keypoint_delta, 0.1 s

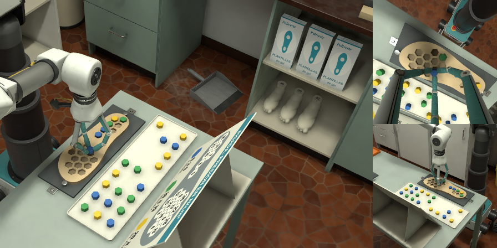R -182 1098 890, 0 100 0, 52 0 86, 15, tips 0 -15 199, 10 6 199, -13 7 199. Camera 1143, 7 74 67, 100 -9 0

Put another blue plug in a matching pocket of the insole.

R500505501507500513492500488t500505499i492495497m508496497
